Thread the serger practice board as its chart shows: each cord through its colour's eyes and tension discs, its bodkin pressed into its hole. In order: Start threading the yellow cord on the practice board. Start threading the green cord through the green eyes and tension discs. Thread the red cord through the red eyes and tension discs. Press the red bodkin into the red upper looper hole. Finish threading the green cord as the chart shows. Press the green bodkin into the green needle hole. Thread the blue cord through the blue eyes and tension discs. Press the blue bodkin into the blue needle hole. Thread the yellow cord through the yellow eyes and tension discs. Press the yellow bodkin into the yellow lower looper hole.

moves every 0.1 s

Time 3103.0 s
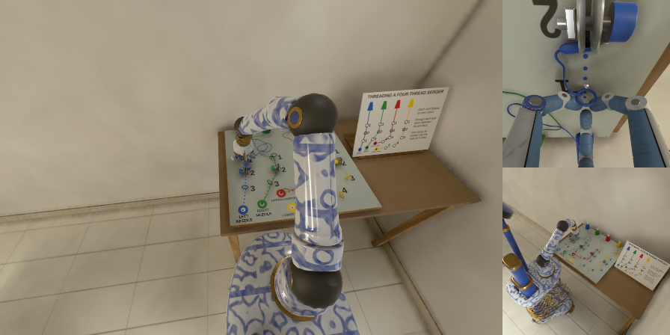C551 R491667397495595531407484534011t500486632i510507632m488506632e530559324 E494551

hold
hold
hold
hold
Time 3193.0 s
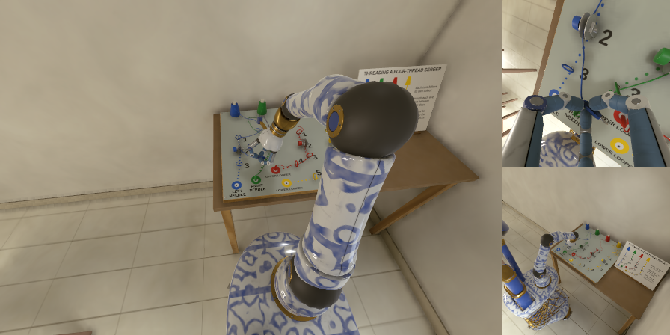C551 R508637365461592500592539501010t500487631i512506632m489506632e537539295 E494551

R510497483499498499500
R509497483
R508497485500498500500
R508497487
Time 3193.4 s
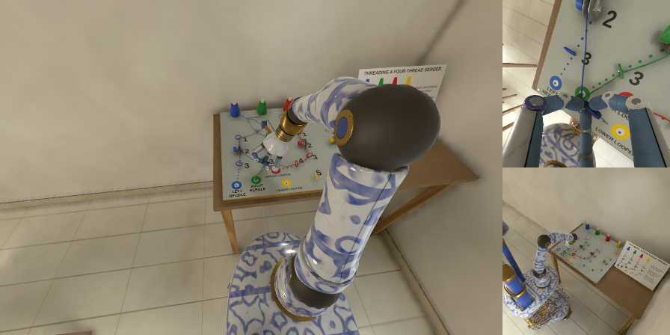C551 R512635358461592500592539503010t500487631i512506632m489506632e537536289 E494551

R507498489499499500500
R505499491
R503499495
hold
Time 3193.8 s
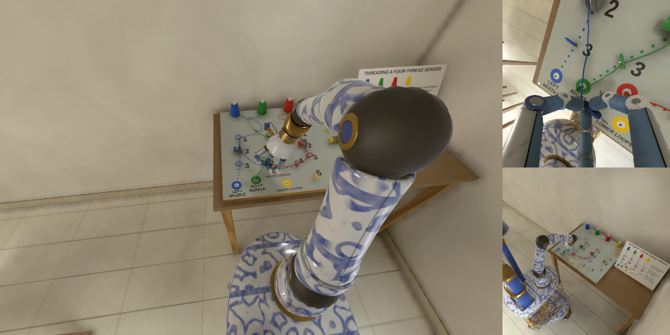C551 R514635355461592499592539503010t500487631i512506632m489506632e537535286 E494551

hold
R500500500500499500500
hold
hold
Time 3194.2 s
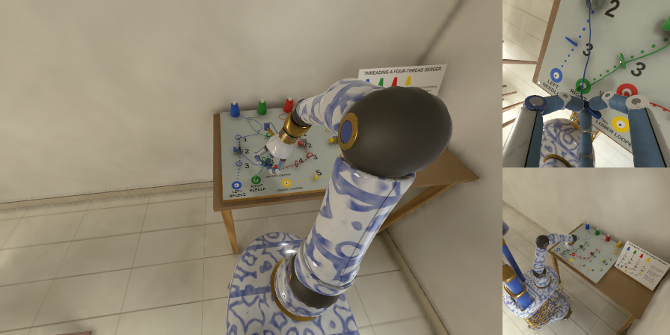C551 R514635354461592498592539504010t500487631i512506632m489506632e537535286 E494551

hold
R498500504500498500500
R496500508500496500500
R494500511500494500500
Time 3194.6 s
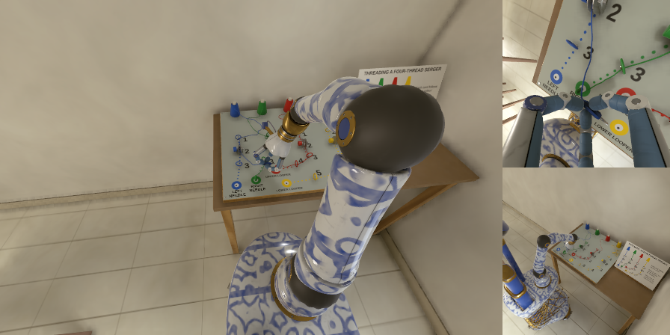C551 R512635357461592496592539507010t500487631i512506632m489506632e537536288 E494551

R493500512500493500500
R492500515501491500500
R491500517501490500500
R491501518500490500500
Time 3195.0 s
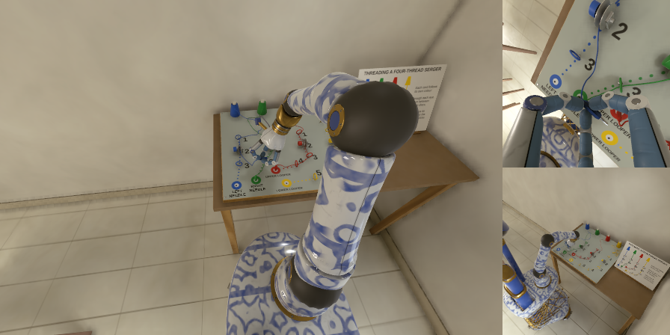C551 R509635363462592491590539520010t500487631i512506632m489506632e537539296 E494551

R490501519500489500500
R491501520500488500500e504513525
R492502520501488500500
R493503520501488501500
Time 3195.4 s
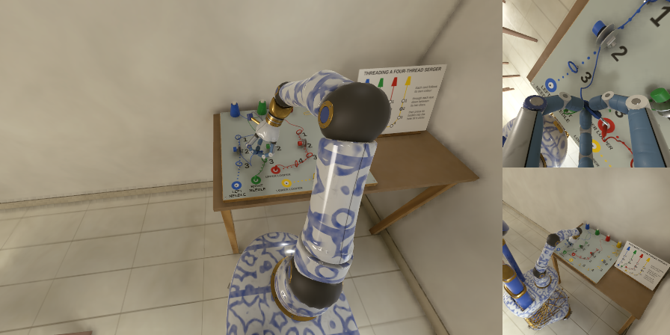C551 R505636372465592485585539537010t500487631i512506632m489506632e538545307 E494551

R492503520500487501500
R493503521500486500500
R494504521501485500500
R494505521501486500500
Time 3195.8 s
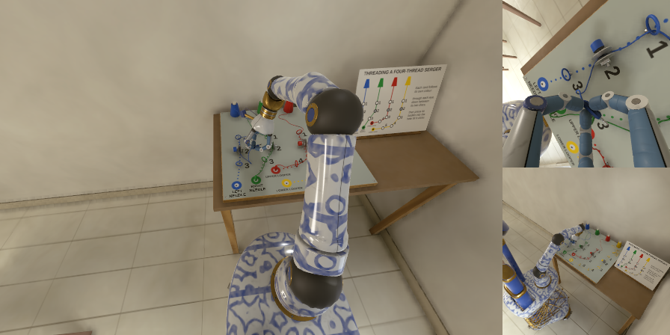C551 R503637381469592477575539554010t500487631i512506632m489506632e537553318 E494551

R495506521500486500500
R496507520500486500500
R496507520501486500500
R496508520501485500500
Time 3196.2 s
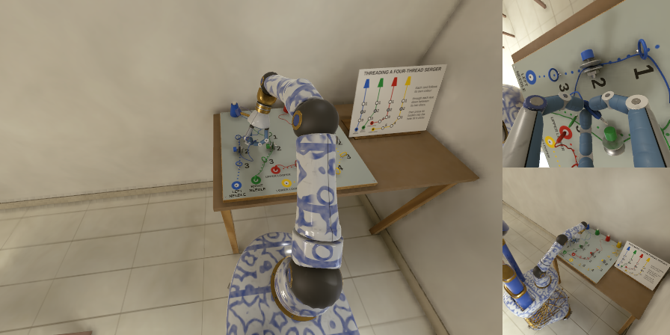C551 R501640390474592471561539569010t500487631i512506632m489506632e534565329 E494551

R497510519501485500500
R498511518500485500500
R499512517500485500500
R500514515499488501500
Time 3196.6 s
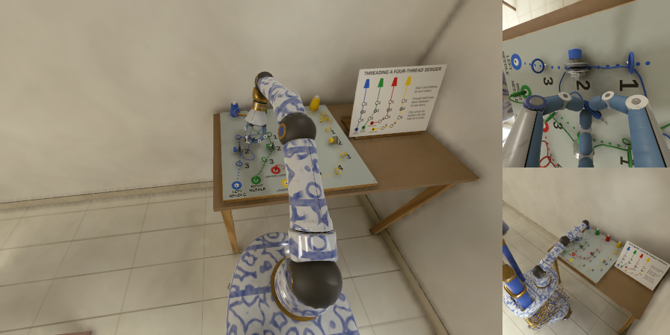C551 R501645398481592465544539581010t500487631i512506632m489506632e529580339 E494551

R502513512498492501500
R503511510498495501500
R502509505498497501500
R502505501e492530507
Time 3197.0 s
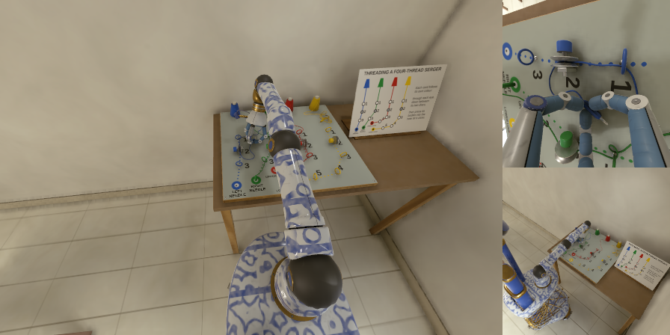C551 R502649401482590461537543582010t500487631i512506632m489506632e524599345 E494551

R501502499
hold
R501499499500500500500
hold
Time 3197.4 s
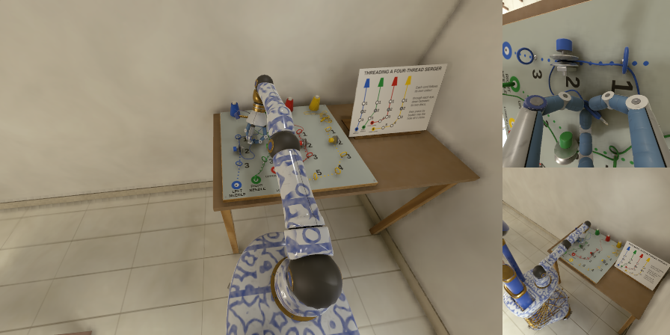C551 R502649401482590461537543582010t500487631i512506632m489506632e524600345 E494551

hold
R500501500
R500503500
R500503500
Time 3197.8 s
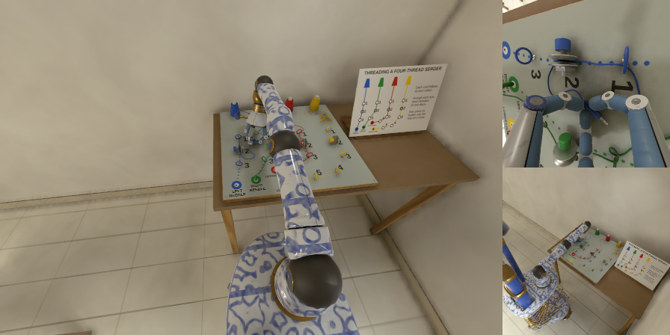C551 R502650401482590461537543582010t500487631i512506632m489506632e524600345 E494551

R500503500
R500503500
R500503500
R500503500
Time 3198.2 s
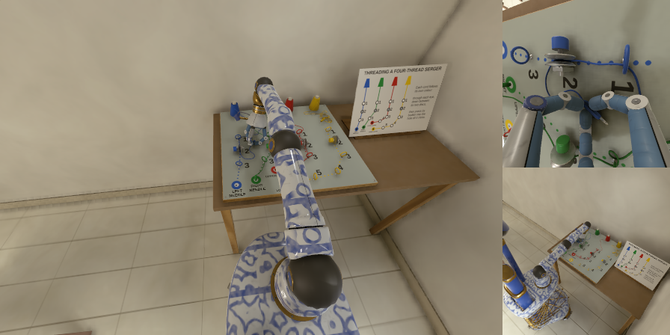C551 R502652401482590461537543582010t500487631i512506632m489506632e525599345 E494551

R500503500
hold
hold
hold
R500500501
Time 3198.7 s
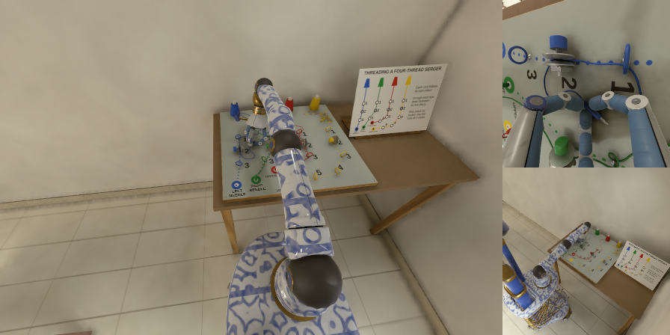C551 R502652401482590461537543582010t500487631i512506632m489506632e525599345 E494551

R500501501
hold
hold
hold
Ri499500500m501500500
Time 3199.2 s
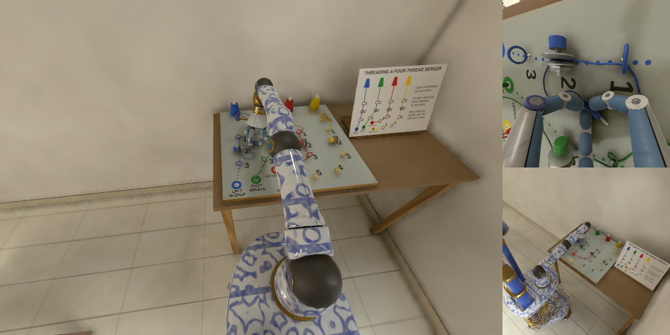C551 R502652401482590461537543582010t500487631i512506632m489505632e525600345 E494551

Ri499500500m500500501
Rt500499500i501501500m499501500
hold
hold
hold
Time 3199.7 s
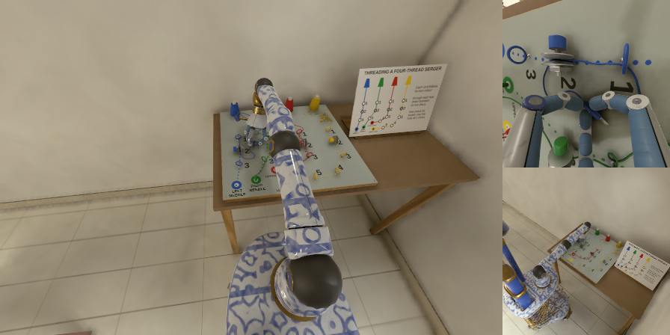C551 R502652401482590461537543582013t500485631i513507631m488506632e525600345 E494551

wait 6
Rt500498500i503502501m498502501
Rm497502501
Ri503502501
Ri503502501
Rm498502501
hold
hold
Rt500498500i503502501m496503501
Ri503502502
Rt500499500i503502502
Rm497502502
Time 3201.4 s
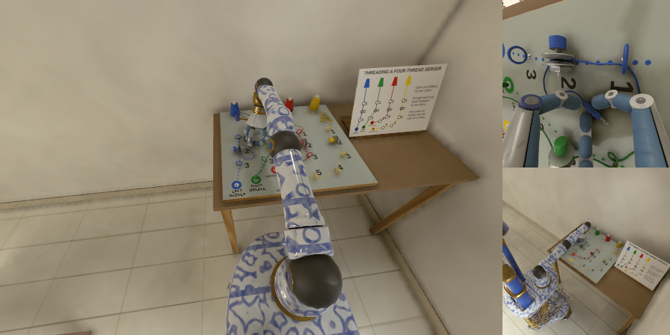C551 R502652401482590461537543582020t500483631i516508632m484508631e525600345 E494551

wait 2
Rt500497501i505504502m495504502
Ri506505502
Rt500497501m494505502
hold
Rm496504503
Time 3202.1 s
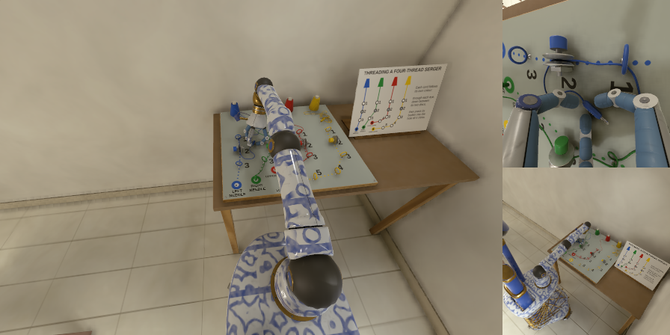C551 R502652401482590461537543583027t500479632i520511632m481510632e525600345 E494551

Rt500499500i503504502m497504503
hold
Ri503504502m497504503
Ri502503502
Ri502503503
Rm498504503
R500502500i501503503
R500500499500500499500m498504503
R500497499501500499500
R500495500502500499500m499503502
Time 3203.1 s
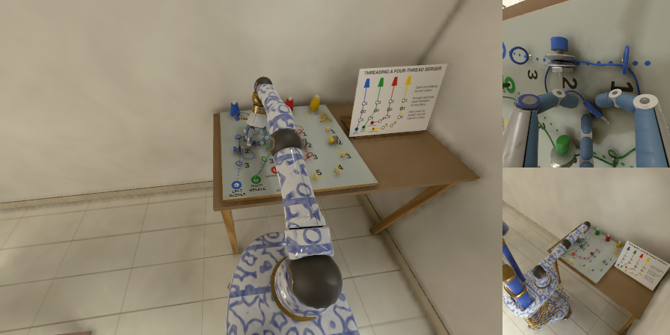C551 R502651401483591462537541583030t500479632i520513634m480513634e525597345 E494551

R500492500503500499500i500499500
R500489500505500498500i498497498m502498498
R500487500507500497500m502497498
R499487499508500496500m502497498
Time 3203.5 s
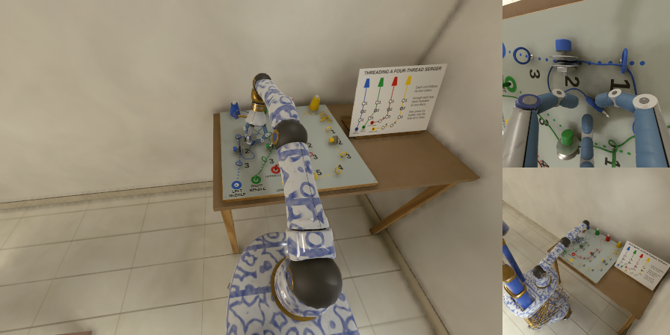C551 R502647401486594468539534586028t500479632i519511634m481513634e526586341 E494551

R499487499508500496500i499499499m501498499
R500488499508500497500
R500491499506500498500
R500495500503500499500
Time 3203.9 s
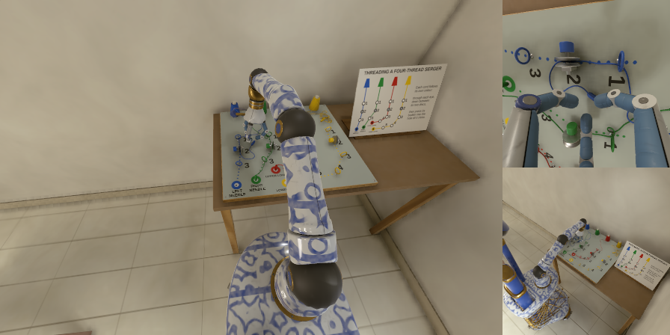C551 R502643401491597479540523589027t500479632i518511633m482511633e526574336 E494551

hold
hold
hold
R501499502502493501500t500504500i496497500m505497500
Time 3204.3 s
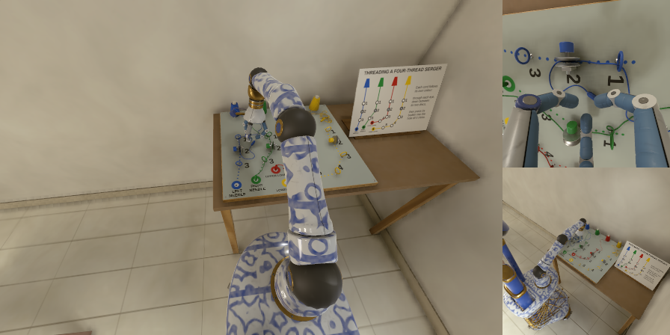C551 R502642401491598480539522590026t500479632i518511633m482511633e526574335 E494551

R503498504504486502500
R504498505504484502500t500504500i496497500
R503500506504483502500t500504501i497498500m503498500
R503502506504483501500t500501499i497499498m503498498
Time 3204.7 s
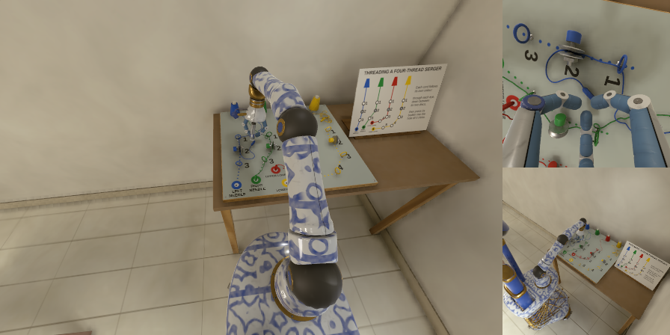C551 R503642404493598484514517597015t500484633i514507633m487508633e527574335 E494551

R503503505504483501500t500501500i498500500m501499500
R503503505504483501500t500500499i498499499m502499499
R503503506504482501500t500501499i498499499m502499499
R503503506504482501500t500501500i500499500m501500500e507500500
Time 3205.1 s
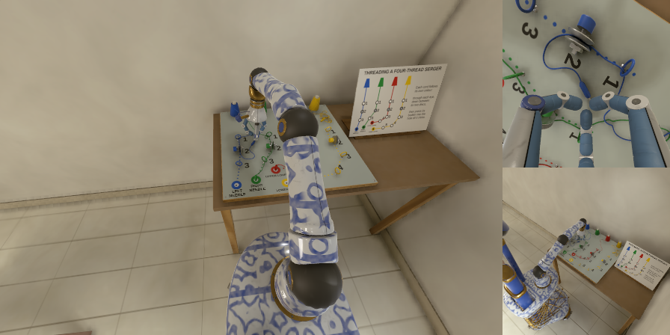C551 R505644406495599488487512599012t500485631i511507632m489506632e528574336 E494551

R503503506504483501500i501500501m499501501
R503503505504483501500t500500501
R503504506504483501500
R504504506504483500500
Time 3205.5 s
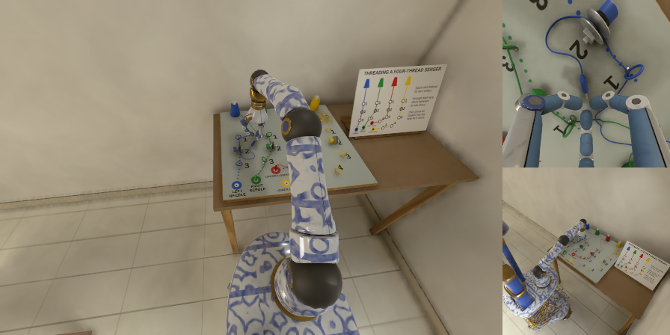C551 R506646409496600492462506592013t500485632i512507633m488507633e530575336 E494551

R503504505504484500500
R501502503502490500500
R501500501
hold
hold
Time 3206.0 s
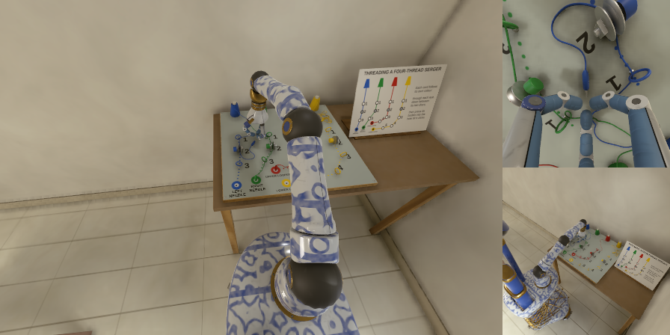C551 R507647410497600494451504587013t500485632i512507633m488507633e531575336 E494551

hold
R500504500500498500500
R500508500500496500500
R500510501500496500500
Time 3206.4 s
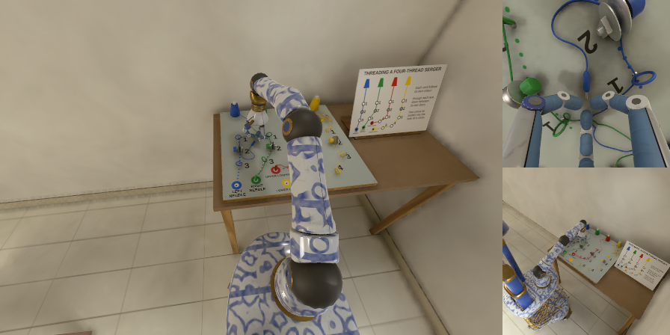C551 R507649410497600494448504585013t500485632i512507633m488507633e531576337 E494551

R500510500
R500509500
R500508500
R500506500
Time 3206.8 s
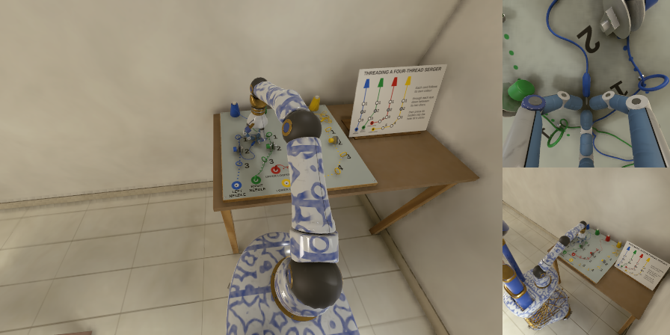C551 R507653410498600494447504585013t500485632i513507633m488507633e531577337 E494551

R500504500
hold
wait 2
Rt500505500i495498500m504497500
hold
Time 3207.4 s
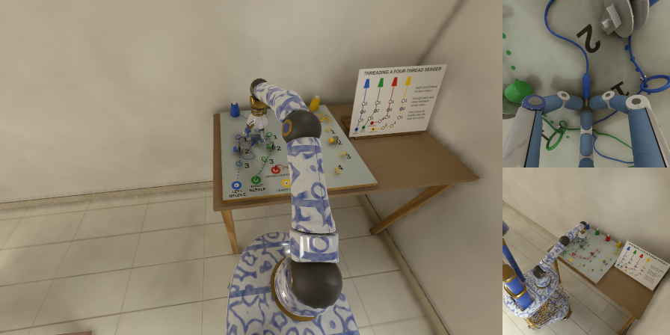C551 R507654410498600494447504585012t500486632i512507633m488507633e531577337 E494551

Rt500505500i495498500m504497500
Rt500505500i495497500m504497500
Rt500504500i496497500m504498500
Rt500505500i496497500m504498500
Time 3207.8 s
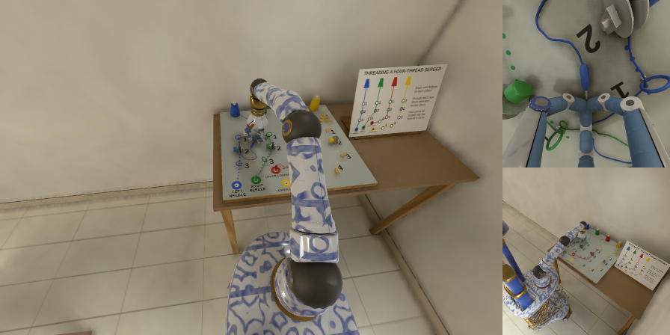C551 R507654410498600494447504585000t500492633i507504634m493504633e531577337 E494551

Rt500502499i497498498m503499498
Rt500503498i495497496m505498497
Rt500504497m505497496
hold
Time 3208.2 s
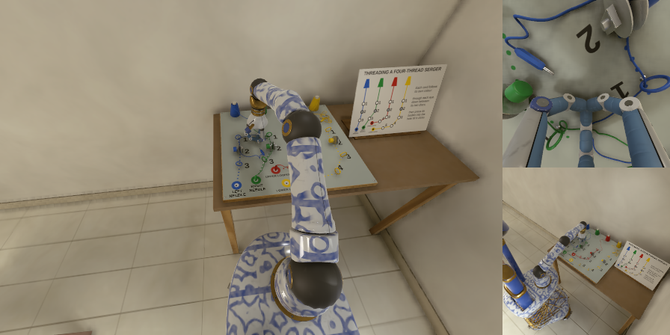C551 R507654410498600494447504585000t500493633i506504634m493504633e531577337 E494551

Rt500503498m505497497
hold
hold
hold
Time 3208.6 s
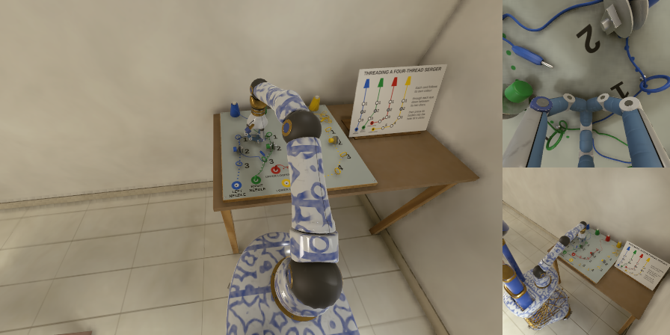C551 R507654410498600494447504585000t500493633i506504634m493504633e531577337 E494551

R500498500
R500496500
R500495500
R500494500
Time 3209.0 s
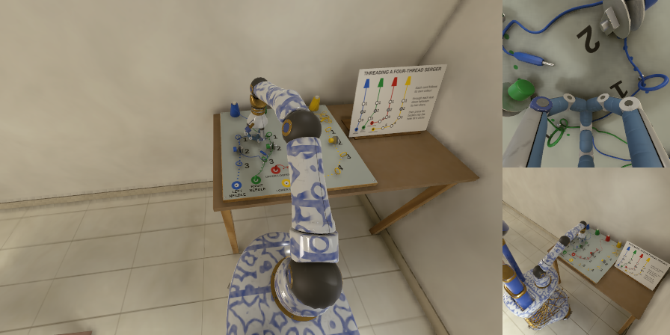C551 R507652410498600494447504585000t500493633i506504634m493504633e531577337 E494551

R500494500
R500495500
R500497500
hold
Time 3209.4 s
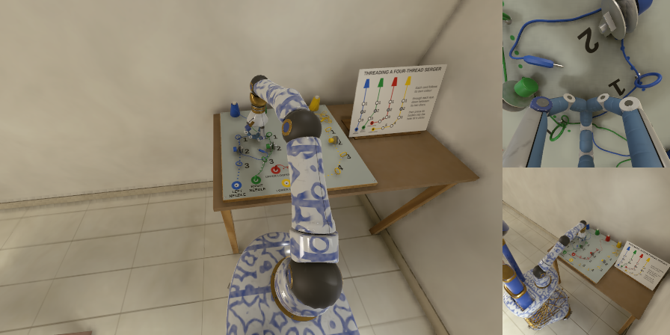C551 R507651410498600494447504585000t500493633i506504634m493504633e531576337 E494551

R500499500
hold
hold
hold
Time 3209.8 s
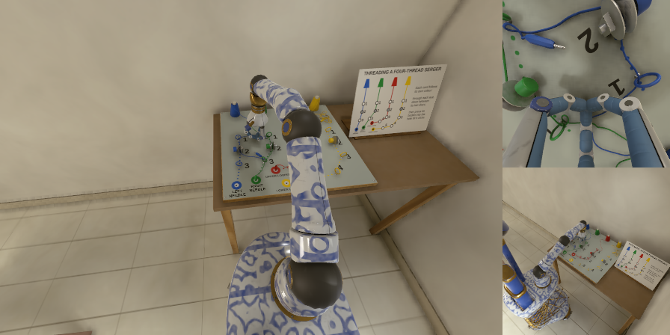C551 R507650410498600494447504585000t500493633i506504634m493504633e531576337 E494551

hold
hold
hold
hold
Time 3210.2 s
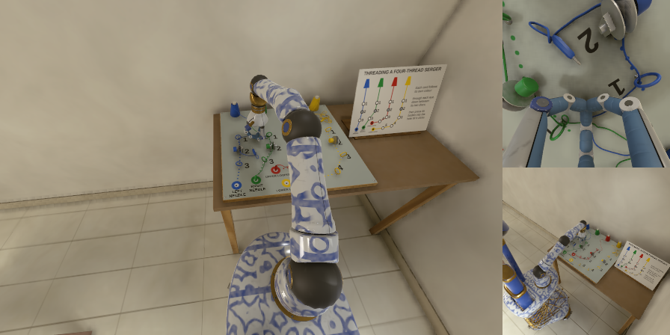C551 R507650410498600494447504585000t500493633i506504634m493504633e531576337 E494551

hold
Ri496498497
hold
hold
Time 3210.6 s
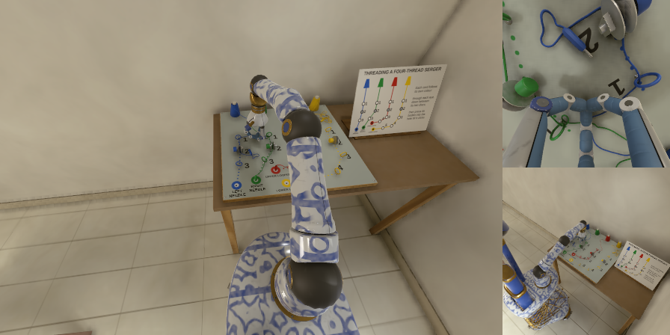C551 R507650410498600494447504585000t500493633i506504634m493504633e531576337 E494551

hold
hold
hold
hold
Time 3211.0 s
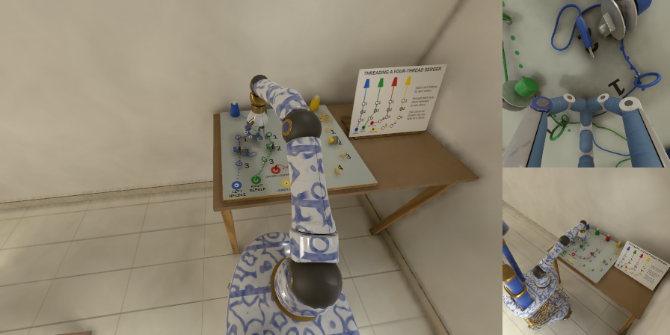C551 R507650410498600494447504585000t500493633i506504634m493504633e531576337 E494551

hold
hold
hold
hold
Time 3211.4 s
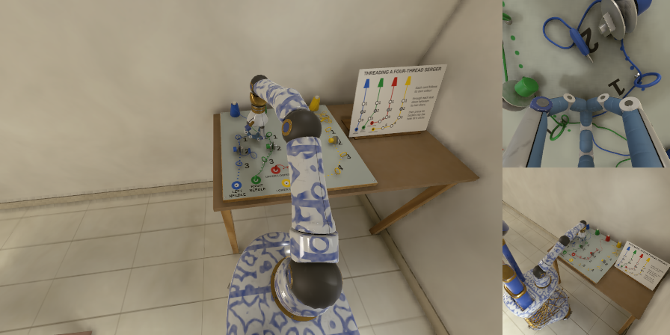C551 R507650410498600494447504585000t500493633i506504634m493504633e531576337 E494551

hold
Rt500502498
hold
hold
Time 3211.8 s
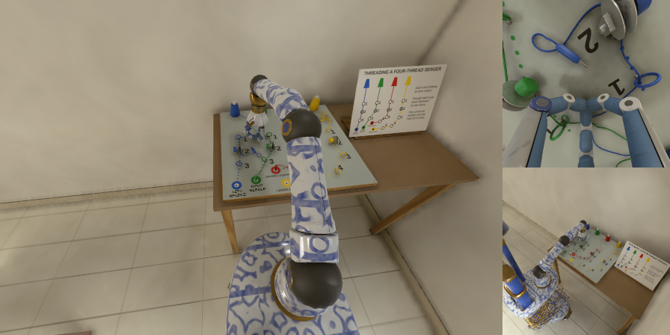C551 R507650410498600494447504585000t500492633i506504634m493504633e531576337 E494551

Rt500503498m505498497
hold
hold
hold
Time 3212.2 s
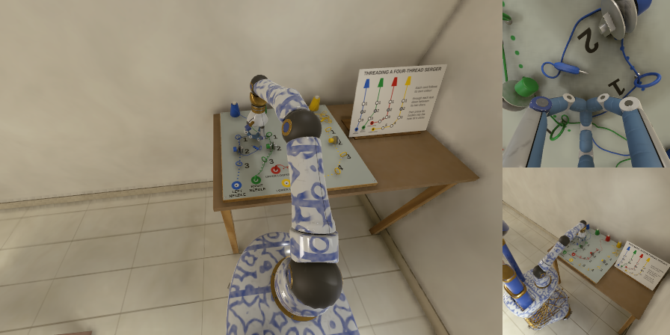C551 R507650410498600494447504585000t500492633i506504634m493504633e531576337 E494551

hold
hold
hold
hold
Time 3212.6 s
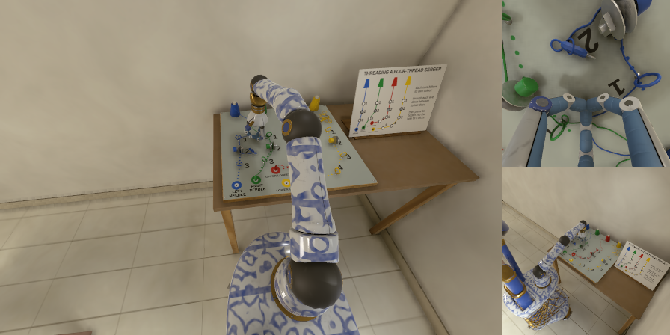C551 R507650410498600494447504585000t500492633i506504634m493504633e531576337 E494551

hold
hold
hold
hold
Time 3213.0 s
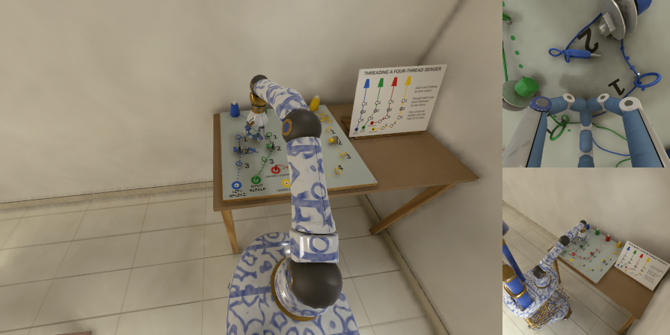C551 R507650410498600494447504585000t500492633i506504634m493504633e531576337 E494551

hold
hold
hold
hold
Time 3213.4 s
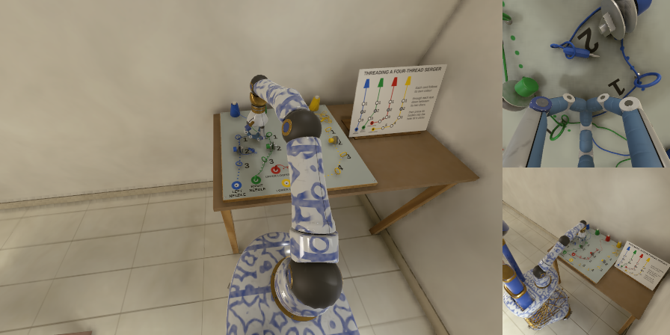C551 R507650410498600494447504585000t500492633i506504634m493504633e531576337 E494551

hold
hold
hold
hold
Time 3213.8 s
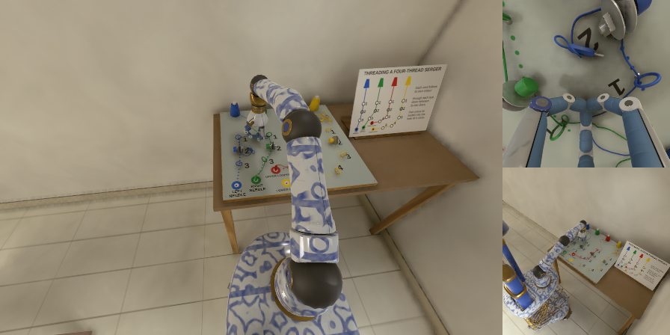C551 R507650410498600494447504585000t500492633i506504634m493504633e531576337 E494551

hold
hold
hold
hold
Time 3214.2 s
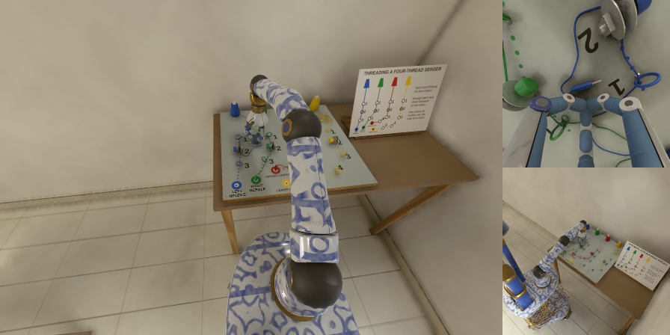C551 R507650410498600494447504585000t500492633i506504634m493504633e531576337 E494551

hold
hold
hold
Rt500504498
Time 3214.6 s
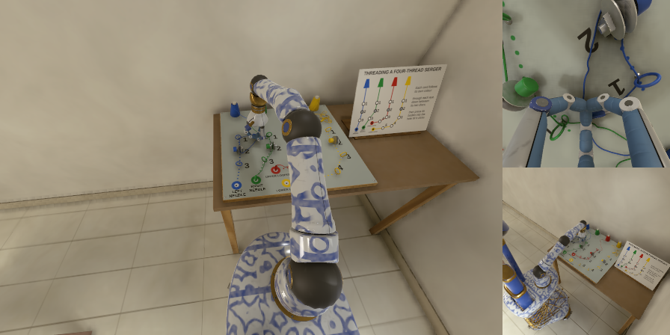C551 R507650410498600494447504585000t500492633i506504634m493504633e531576337 E494551

hold
R498499492502500500500t500503498m504498497
R493499477505500498500t500498499i501501498m500500498
R492501471506500497500t500493500i506504499m494503499
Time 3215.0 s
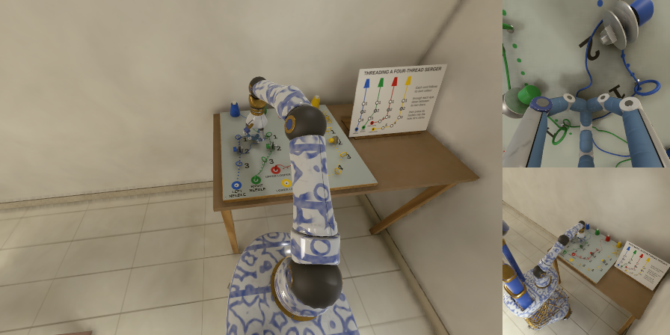C551 R505650406499600497447501585000t500492633i506504633m493504633e532569333 E494551

R495506483t500491500i508505499m492505499
R499509496i507504500m493504500
hold
R500501500
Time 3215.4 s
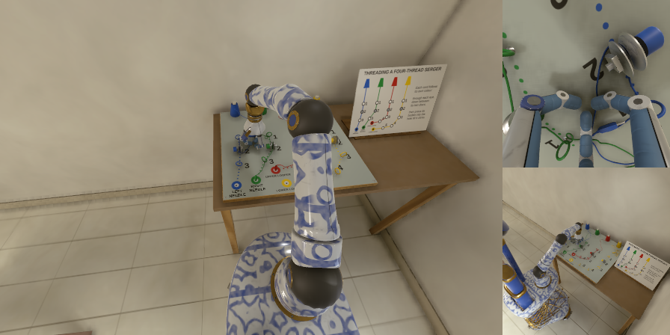C551 R504653402500600500447500585017t500484633i514509632m486508632e532565329 E494551

Ri501500500
hold
hold
hold
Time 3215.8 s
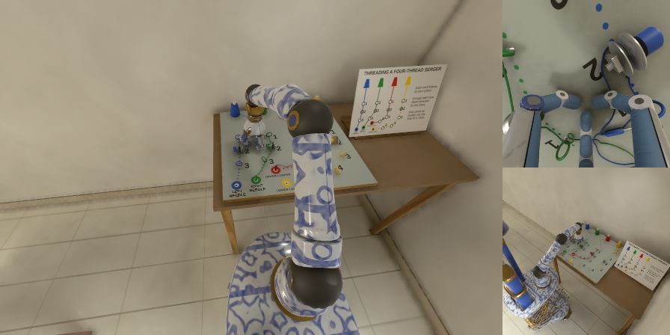C551 R504653402500600500447500585018t500483633i515509633m485508632e532565330 E494551

hold
hold
R500494500
R500489503
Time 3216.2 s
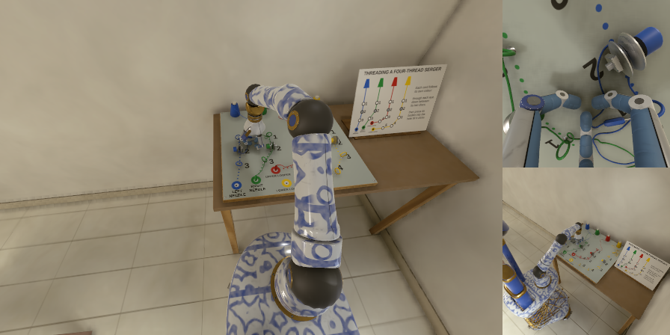C551 R504652402500600500447500585018t500483633i515509633m485508632e532565329 E494551

R498492518
R495499532
R496507525
R499510508
